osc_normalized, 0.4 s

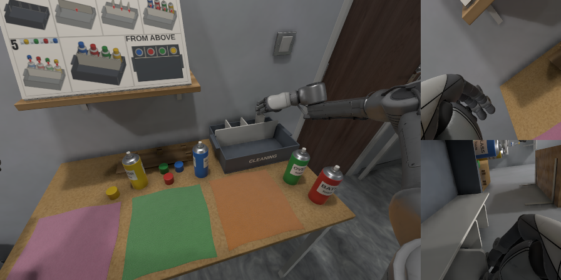R 782 -447 144, 73 16 -66, -9 98 15, 0, tips 17 42 133, 25 56 135, 6 55 134, -11 51 131. L 488 397 249, -3 14 -99, -99 -15 1, 69, tips 12 -8 134, 25 -93 135, 6 -93 135, -11 -94 131. Base. Head -15 38. Camera 138 -23 545, 76 -20 -62, -26 -97 0

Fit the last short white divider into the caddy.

[-0.001, 0.000, -0.058, 0.000, 0.000, 0.000, 1.00, -0.006, -0.015, 0.012, 0.000, 0.000, 0.000, 0.000, 0.000, 0.000, 0.000, 0.000, 0.000, 0.000, 0.000, 0.000, 0.000, 0.000, 0.000, -0.33, 0.000, 0.000, 0.000, 0.000, 0.000, 0.000, 0.000, 0.000, 0.000, 0.000, 0.000, 0.000, 0.000, 0.000, 0.000, 0.000, 0.000]
